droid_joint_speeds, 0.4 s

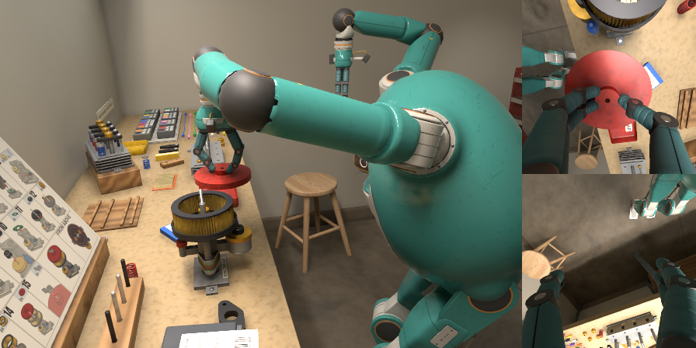R joints 103 135 -53 132 128 -101 -60, 248 -401 1081, 0 0 -100, 0 100 0, 126, tips 0 -75 146, 12 74 147, -12 74 147. L joints 126 68 -81 103 -69 93 73, 479 165 1033, 0 0 -100, 98 18 0, 25, tips 0 21 145, 12 -20 146, -12 -22 147. Torso joints 416. Base. Camera 125 1020 1374, 27 -89 -37, -96 -26 -6

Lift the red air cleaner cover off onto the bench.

[0.00, 0.00, 0.00, 0.00, 0.00, 0.00, 0.00, 0.00, 0.000, 0.000, 0.000, 0.000, 0.000, 0.000, 0.000, 0.000, 0.000, -0.35, -0.21, -0.13, 0.12, -0.36, -0.37, 0.11, 0.92, 0.000, 0.000, 0.000, 0.000, 0.000, 0.000, 0.000, 0.000, 0.000, 0.000, 0.000, 0.000, 0.000]
